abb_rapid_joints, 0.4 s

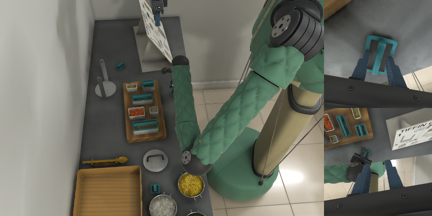R joints 108 32 -111 123 -84 73 -114, 601 -26 1201, 0 0 -100, 37 -93 0, 30. L joints 28 35 -71 120 38 -94 53, 469 50 822, 0 0 -100, -36 -93 0, 34. Torso joints 877. Base. Camera 317 1024 2017, 14 -57 -81, -97 -24 -1
T_ROB_R: MoveAbsJ [107.7,32.1,-110.9,123.0,-83.7,72.7,-114.4], vmax, fine, tool0;
T_ROB_R: g_MoveTo 29.8;
T_ROB_L: MoveAbsJ [28.4,35.1,-71.2,119.9,37.7,-94.2,52.9], vmax, fine, tool0;
T_ROB_L: g_MoveTo 33.8;
Set_torso [877.1];
Set_base [0.0,0.0,0.0];

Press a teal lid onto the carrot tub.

T_ROB_L: MoveAbsJ [28.5,35.1,-71.1,119.9,37.9,-94.3,52.9], vmax, fine, tool0;
T_ROB_L: g_MoveTo 0.0;
Set_base [0.0,0.2,0.0];
